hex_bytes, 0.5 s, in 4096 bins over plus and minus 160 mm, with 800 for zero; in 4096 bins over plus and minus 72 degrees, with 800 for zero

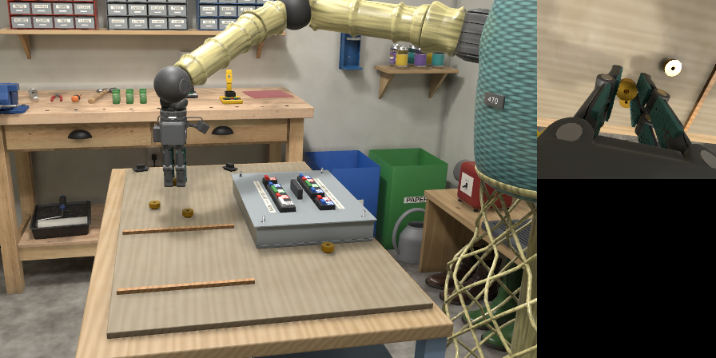R -223 440 1362, 0 100 0, 4 0 -100, 23. Base. Camera 528, 1 31 95, 100 -2 0

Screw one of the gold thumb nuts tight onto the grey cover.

8E178D6647FE8027BAE17800800800
